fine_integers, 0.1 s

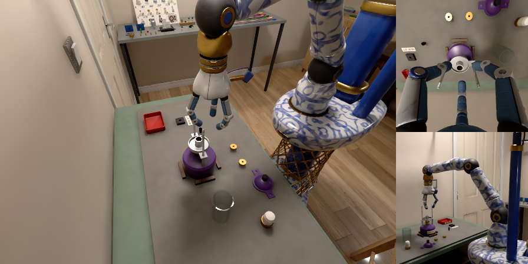R 580 15 227, 1 0 -100, 72 70 1, 45, tips 0 -31 146, 27 15 146, -27 15 147. Base. Camera 804 342 567, -35 -62 -70, -86 51 -2
57967,1498,22673,12150,28852,31,4528,0,-3050,14629,2664,1536,14625,-2656,1534,14653,0,0,0

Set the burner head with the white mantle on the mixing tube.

55235,4781,23074,12026,28921,25,4525,0,-3010,14627,2622,1503,14620,-2627,1499,14649,-6,-7,0
